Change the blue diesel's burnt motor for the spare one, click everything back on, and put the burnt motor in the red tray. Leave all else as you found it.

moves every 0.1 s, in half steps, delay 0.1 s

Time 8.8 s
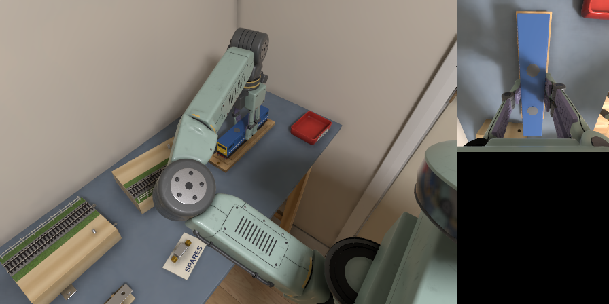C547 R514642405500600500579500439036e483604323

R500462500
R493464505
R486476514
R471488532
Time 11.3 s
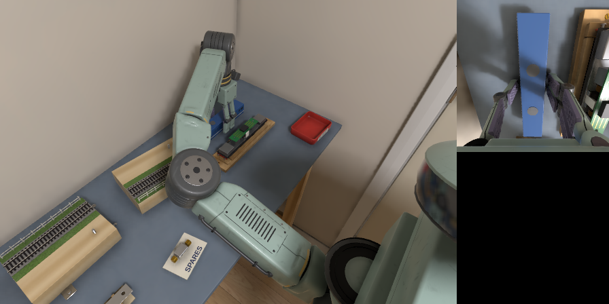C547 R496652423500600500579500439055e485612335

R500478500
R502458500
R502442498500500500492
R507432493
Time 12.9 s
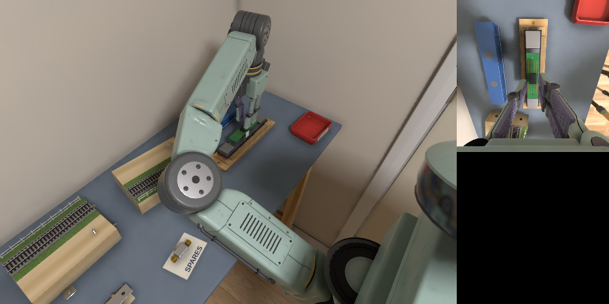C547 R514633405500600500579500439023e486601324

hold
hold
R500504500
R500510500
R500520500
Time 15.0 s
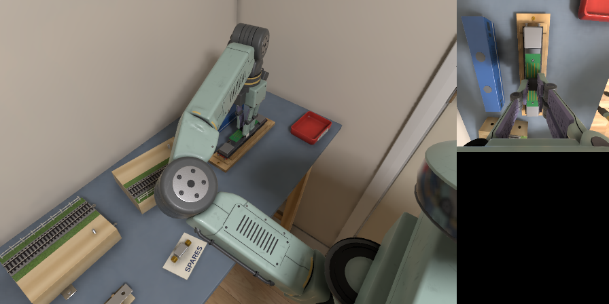C547 R514640405500600500579500439015e484603323

R498500502
R495500503
R495498505
R495496505
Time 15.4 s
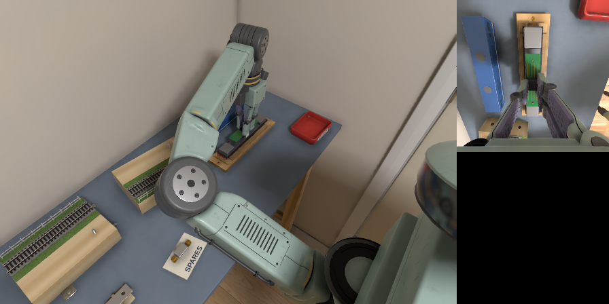C547 R514640405501600499579499438015e484604324

R495494505
R495492503
hold
R498498500
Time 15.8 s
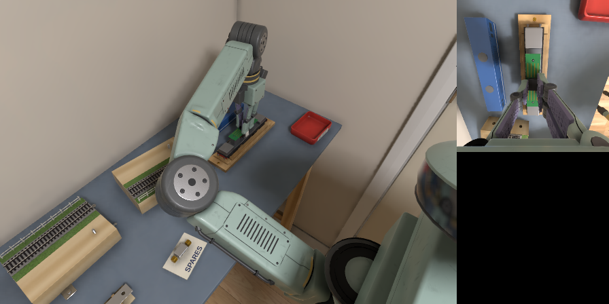C547 R513639406500600500579500439015e484603324

hold
hold
hold
R500490500
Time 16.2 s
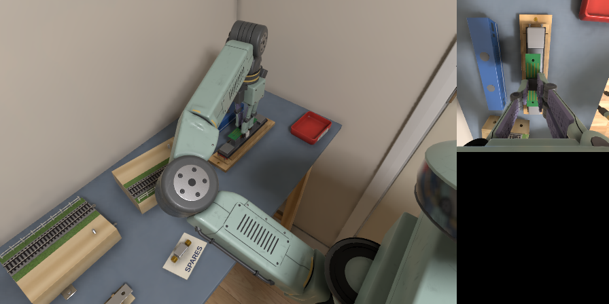C547 R513639406500600500579500439015e484603324

R500480498
R502484488
R502494474
R504500450
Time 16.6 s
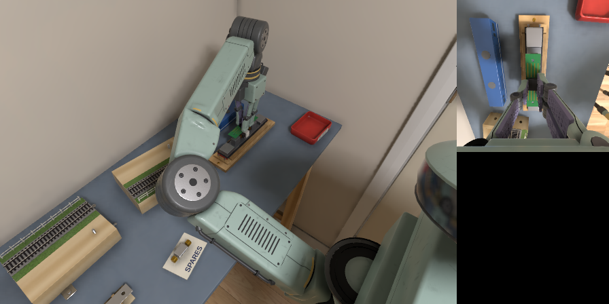C547 R513636403500600500579500439015e484602322

R506500426
R507508406
R506518400
R505534416
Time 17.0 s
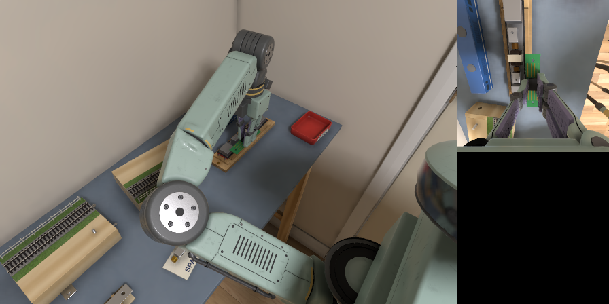C547 R514638386499600501579501439015e479603306

R504548434
R503554456
R502554472
R502544486
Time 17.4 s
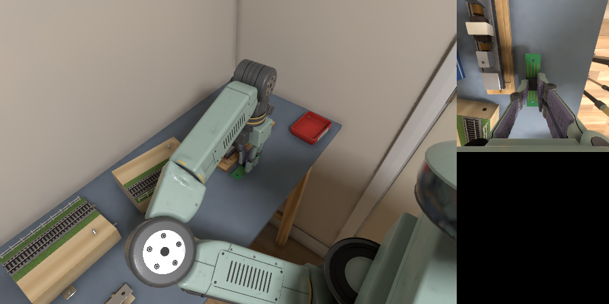C547 R515648375500600500579500439015e476608297

R501530496
R500516500
R500508500
R500504500
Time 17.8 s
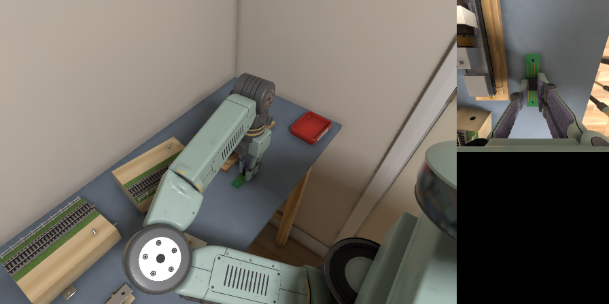C547 R515653375500600500579500439015e475610296

hold
hold
R500500500500500500510
R500500500500500500507
hold
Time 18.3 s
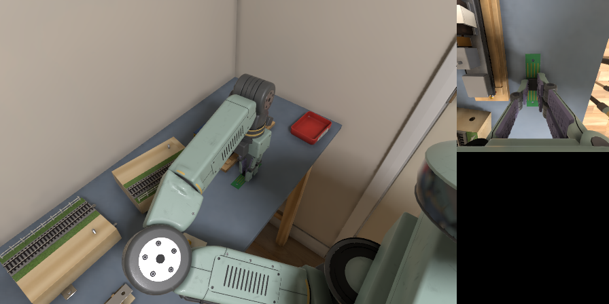C547 R515653375500600500579500439020e475610296

hold
R500496500
R500488500
R500472500
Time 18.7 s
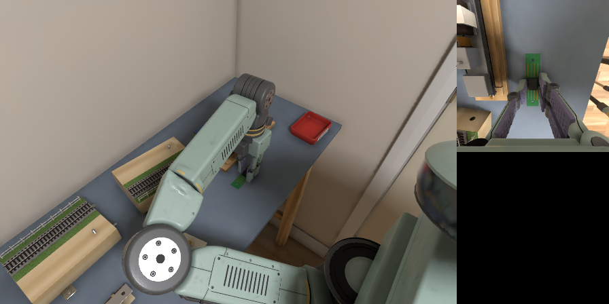C547 R515652375500600500579500439022e475609296

R500456500
R499446506500500500505
R499442516
R498450538500500500510
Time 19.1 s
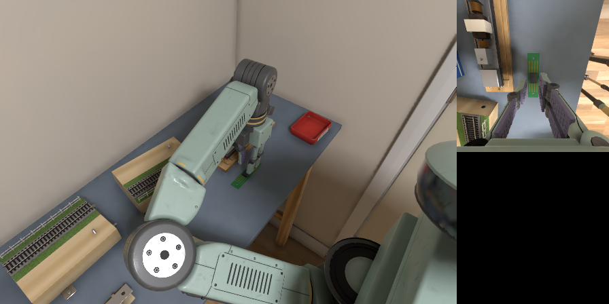C547 R515642376500600500579500439027e477605298

R498466562
R497484583500500500505
R497494597
R498498591502500500505
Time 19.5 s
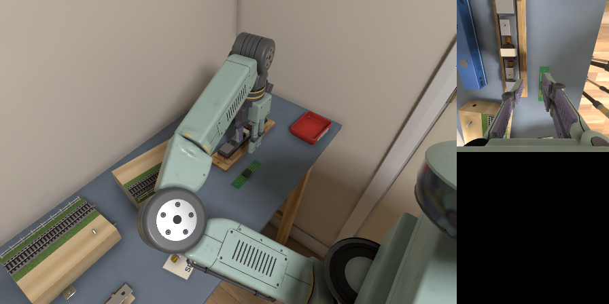C547 R514637392500600499579499439038e481602312

R498500575
R498502552
R497504534
R499506518
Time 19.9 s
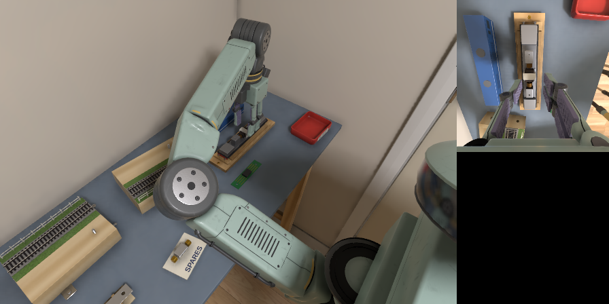C547 R514637404500600500579500439041e484602323

R501504508
R500500502
hold
hold
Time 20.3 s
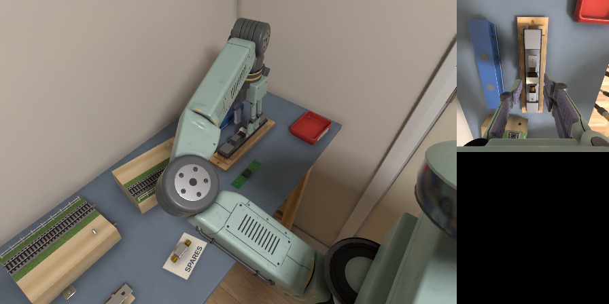C547 R514637405500600500579500439041e485602323

hold
R498504500
R498510500
R498520500
R500526500
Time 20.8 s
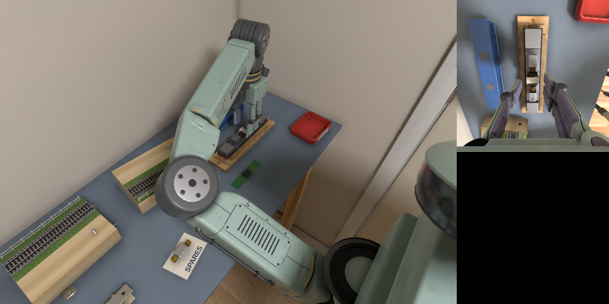C547 R514638405500600500579500439041e484603323

R500524500498500500500
R500520500
R502512500
R500508500
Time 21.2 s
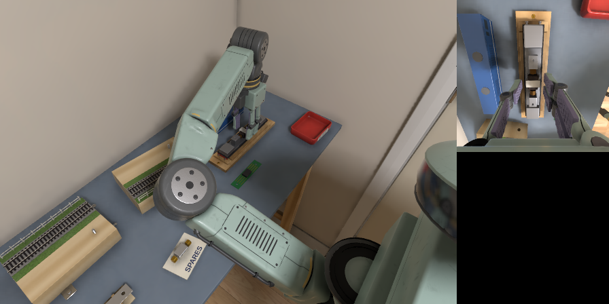C547 R514643405500600500579500439041e483604323

hold
hold
R502500500500500500479
hold
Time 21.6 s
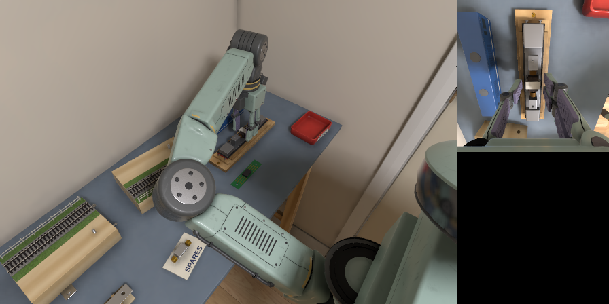C547 R514644405500600500579500439040e483605323

hold
hold
hold
hold
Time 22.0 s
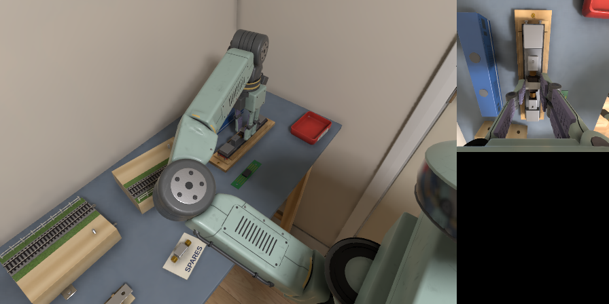C547 R514644405500600500579500439026e483605323

R500498500500500500491
hold
hold
R498498502
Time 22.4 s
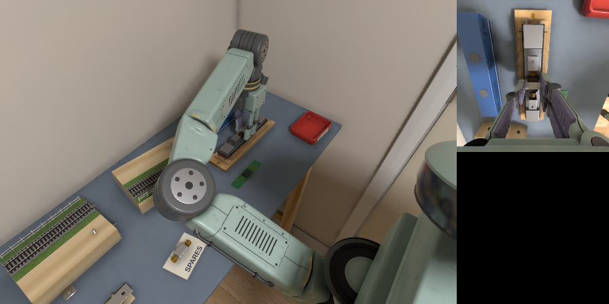C547 R514644405500600499579500439026e483605323

R495498503
R495498503
R495496503
R495494503
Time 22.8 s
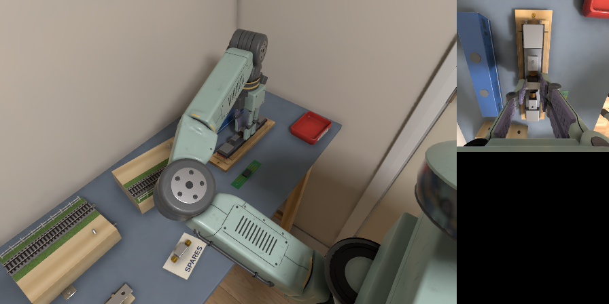C547 R513644405501600499579499439026e483605324

R495492503
R498496502
hold
hold
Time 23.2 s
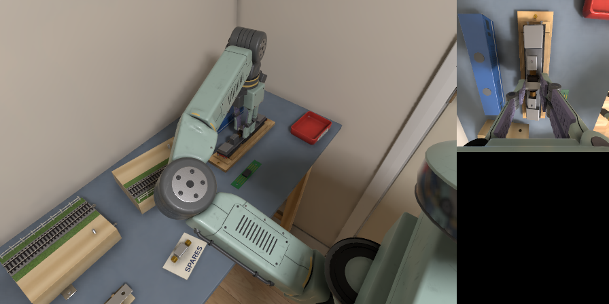C547 R513642406500600499579499439026e483604324

R503500496
R507498493
R507494495
R502486498
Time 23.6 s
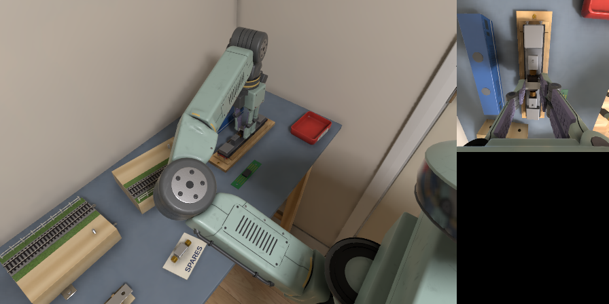C547 R514642405500600500579500439026e483604323

R500474500
R502466498
R511470494
R521480483
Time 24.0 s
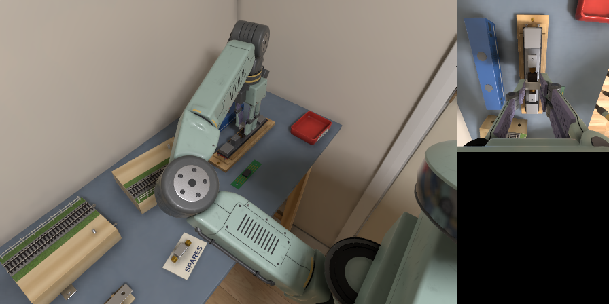C547 R514637404500600500579500439026e485601323

R542498466
R560514453e486518488
R562534453e479530493
R551550460e481530493
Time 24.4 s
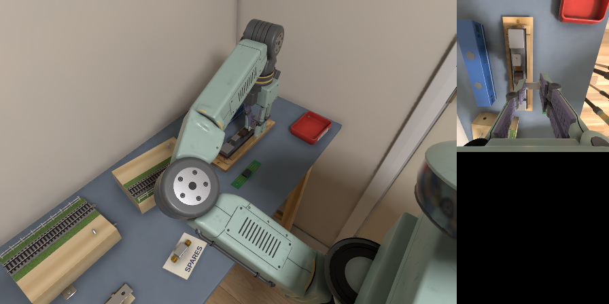C547 R525638396499600500579501439026e483603321

R535556471
R523554483
R511544492
R505530497
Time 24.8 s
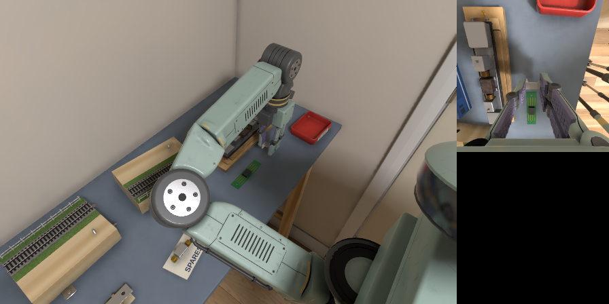C547 R531649392500600500579500439026e480607320

R500516500
R500508502
hold
hold
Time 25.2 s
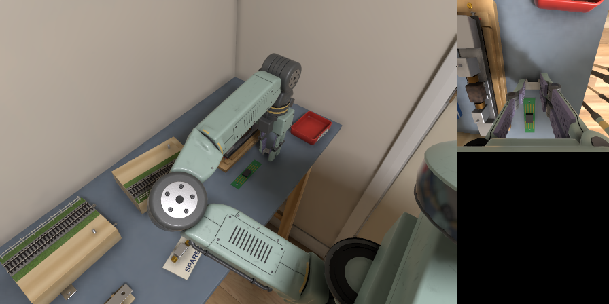C547 R531652392500600499579500439026e480608320

hold
R498500500502500500514
hold
R500500500500500500500
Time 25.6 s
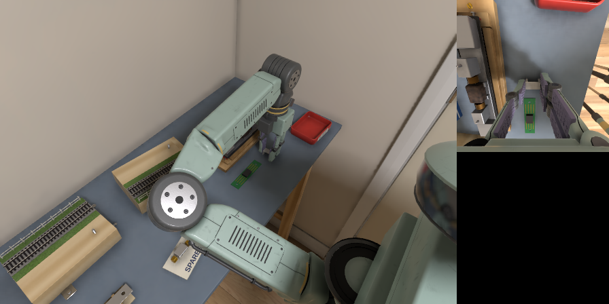C547 R531652392500600500579500439032e480608319

hold
hold
hold
R500496500
R500488500
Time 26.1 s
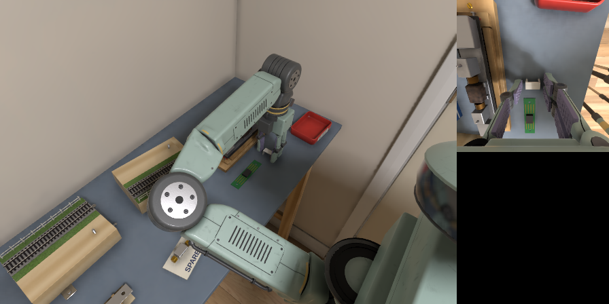C547 R531651392500600500579500439040e480608319

R500476500
R500462500
R495450503500500500497
R486446510
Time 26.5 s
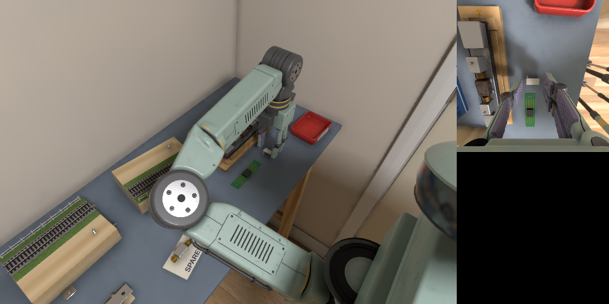C547 R530644392500600500579500439040e481605319

R468454525500500500496
R447470540
R438482549
R442494543
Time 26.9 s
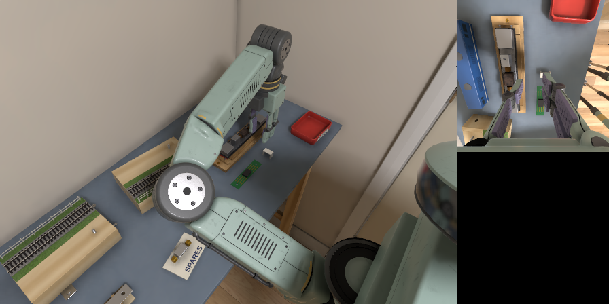C547 R521637399501600500579499439036e483604322

R454500535
R470508524
R484508514
hold
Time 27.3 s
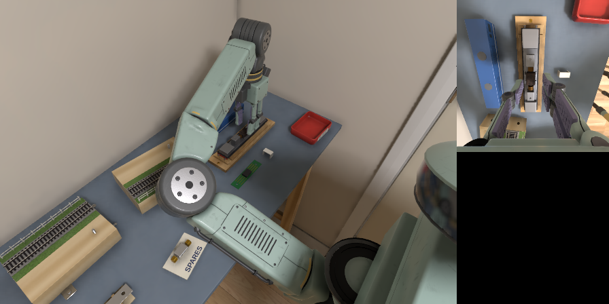C547 R514638405500600500579499439036e483605325

hold
hold
hold
hold
R500508500
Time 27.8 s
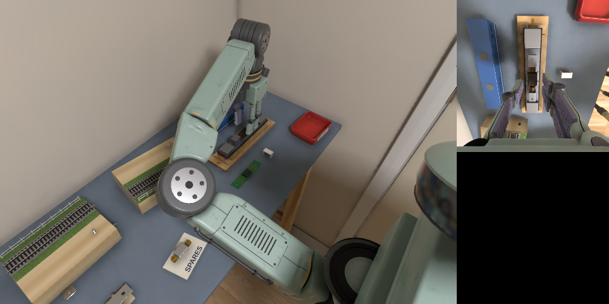C547 R514638405500600500579500439036e483605325

R500516500
R498524500
R500526500
R500522500
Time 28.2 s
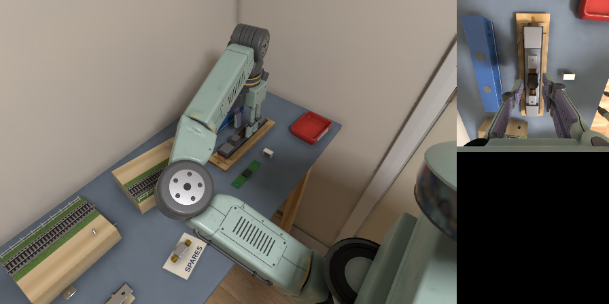C547 R514642405500600500579500439036e482607324

R500514500
hold
hold
R500500500500500500479
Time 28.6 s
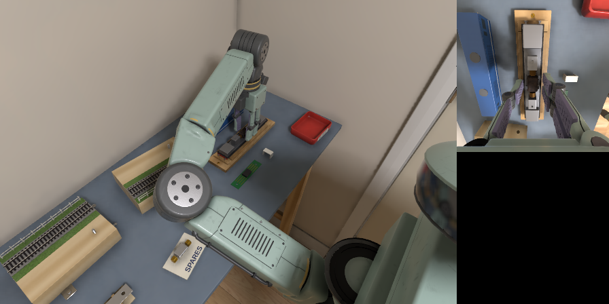C547 R514644405500600500579500439036e482608324

hold
hold
hold
hold
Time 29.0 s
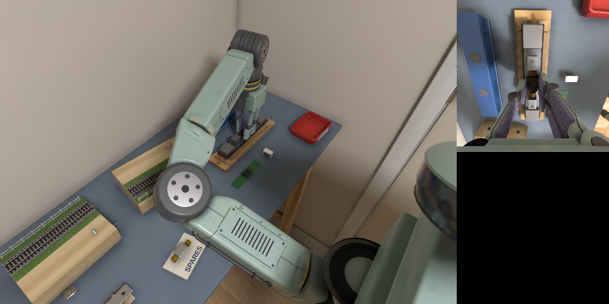C547 R514644405500600500579500439020e482608324

hold
hold
R500500500500500500494
R500498500
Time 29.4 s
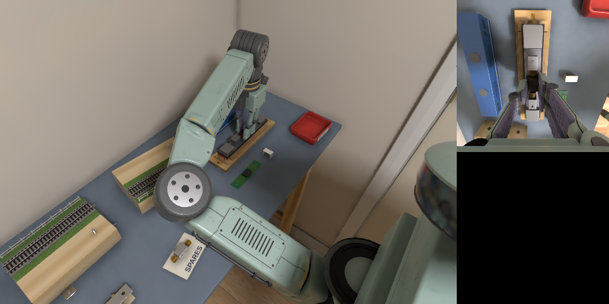C547 R514644405500600500579500439019e482608324

R500492500
R500484500
R500470500
R500460500
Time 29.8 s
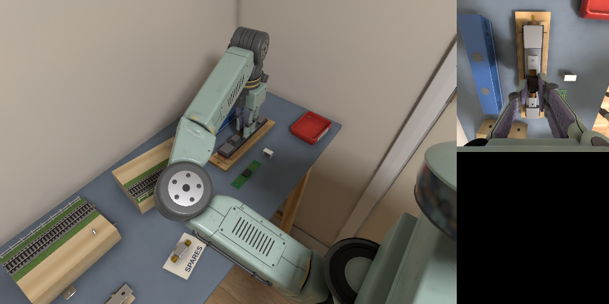C547 R514640405500600500579500439019e483607324

R500464500
R502476500
R510490502
R522496500
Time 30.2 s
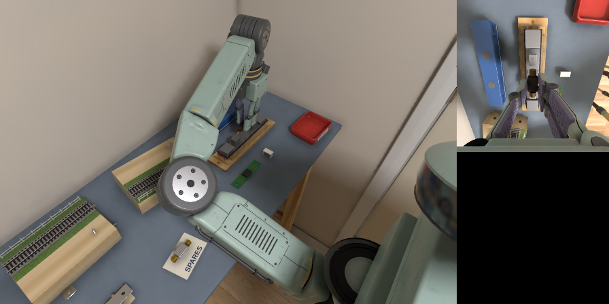C547 R514635405500600500579500439019e484604325

R544500501
R565500500
R579508500
R583518501
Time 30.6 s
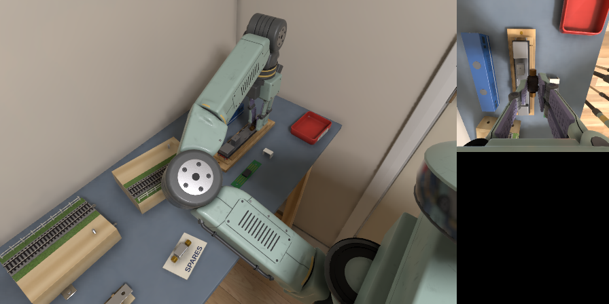C547 R527635405500600500579500439019e487602329

R571534501
R557548501
R538556500
R522552500
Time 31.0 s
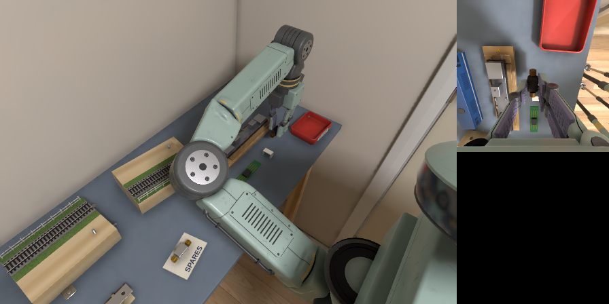C547 R539644405500600500579500439019e488604333

R510542500
R502528500
R498518500
R498510500
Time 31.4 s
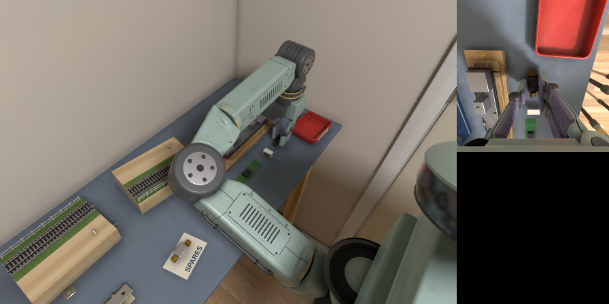C547 R540651405500600500579500439019e487606334

hold
hold
R500500500500500500515
hold
hold
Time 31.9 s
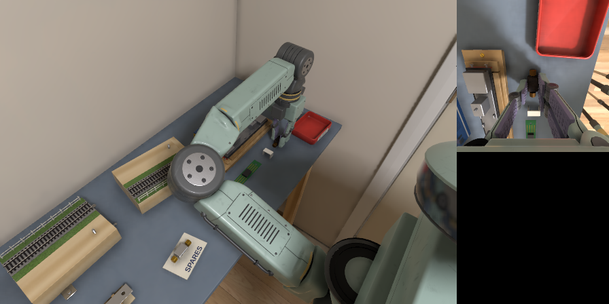C547 R540652405500600500579500439022e487607334

hold
hold
hold
R500496500
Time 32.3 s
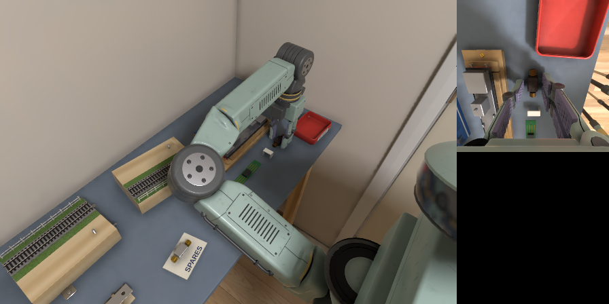C547 R540652405500600500579500439035e487607334

R500486500
R497468495
R490446486
R477432468
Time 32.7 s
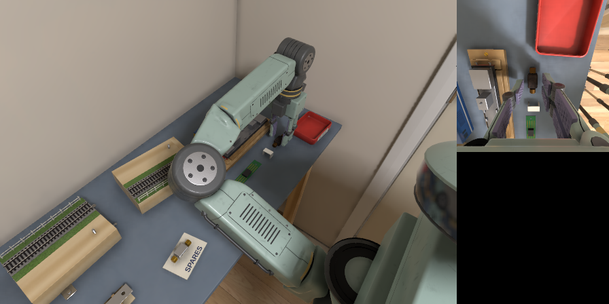C547 R539645404500600500579500439035e488604332

R463430450500498500500
R450440433
R442458422
R439476415498498500500
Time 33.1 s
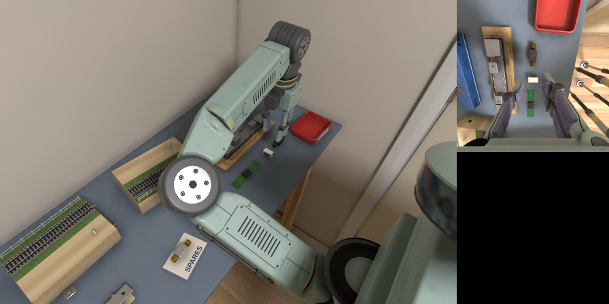C547 R530633391500600501580500440034e484601319

R437490413
R439498415498498502500
R436502417498498502500
R437502415
